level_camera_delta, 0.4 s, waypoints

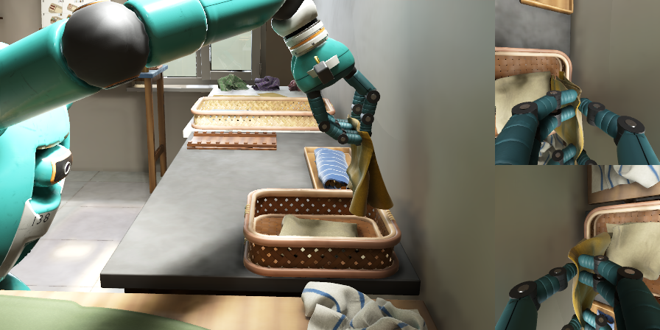R 170 187 839, 52 86 -3, -86 52 4, 0, tips 0 -9 143, 12 9 145, -12 8 145. L 173 188 930, 51 86 -3, 86 -51 -5, 0, tips 0 8 144, 12 -8 145, -12 -9 145. Base. Camera 391, 0 27 96, 100 0 0

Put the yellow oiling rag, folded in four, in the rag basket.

R528554480499500493500t500512494i500491496m500492496 L528554481500500492500t500488494i500509496m500510496
